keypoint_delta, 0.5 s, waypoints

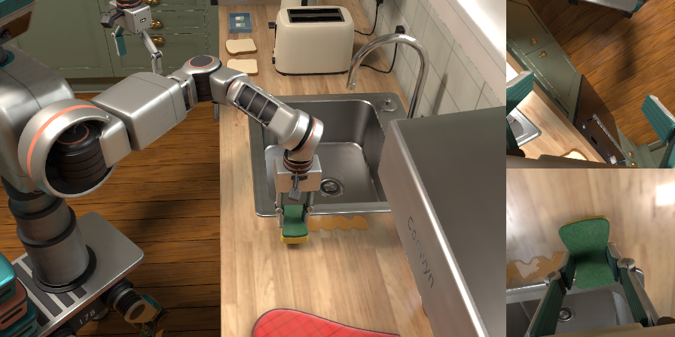R 96 908 807, 0 100 0, -100 0 -8, 44. L -317 739 1232, 0 100 0, -74 0 67, 144. Camera 962, 0 68 74, 100 0 0

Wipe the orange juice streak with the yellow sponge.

R502503503496499500505499502 L500500500
